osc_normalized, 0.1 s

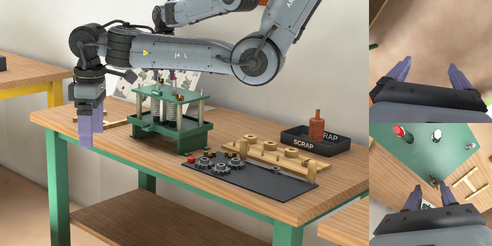R 468 -647 201, 0 0 -100, 97 24 0, 46. L 536 139 243, 0 0 -100, 0 100 0, 94. Camera 230 1414 673, 8 -95 -29, -100 -9 2

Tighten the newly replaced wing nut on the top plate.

[-0.040, -0.031, 0.000, 0.000, 0.000, 0.000, 0.02, 0.000, 0.000, 0.000, 0.000, 0.000, 0.000, -1.00]
